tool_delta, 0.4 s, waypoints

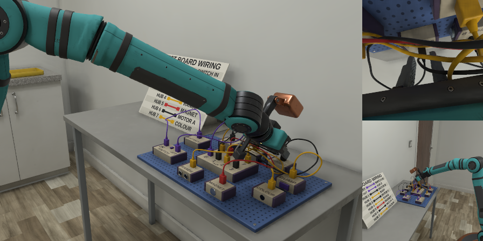R 281 371 843, 58 67 46, -62 0 78, 27. Camera 1199, 0 31 95, 100 0 0

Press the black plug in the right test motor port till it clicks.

R467498355
